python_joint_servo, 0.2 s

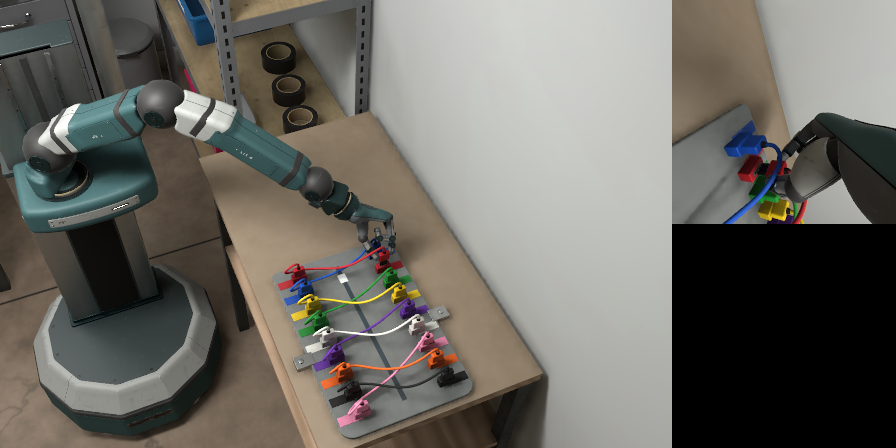R joints -56 53 72 6 -48, 493 627 69, 56 4 -83, -5 100 2, 11, tips 15 29 124, 15 65 125, 6 45 63. Torso joints 563. Base. Camera 1446 121 1434, -60 25 -76, 38 92 0
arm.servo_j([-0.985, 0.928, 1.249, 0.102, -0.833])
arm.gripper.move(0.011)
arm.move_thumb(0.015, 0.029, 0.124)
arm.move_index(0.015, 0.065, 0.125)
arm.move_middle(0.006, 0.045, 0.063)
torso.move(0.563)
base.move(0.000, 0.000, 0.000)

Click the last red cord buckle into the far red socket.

arm.servo_j([-0.984, 0.935, 1.248, 0.096, -0.833])
arm.gripper.move(0.000)
arm.move_thumb(0.016, 0.044, 0.120)
arm.move_index(0.018, 0.050, 0.121)
base.move(0.000, 0.000, -0.001)
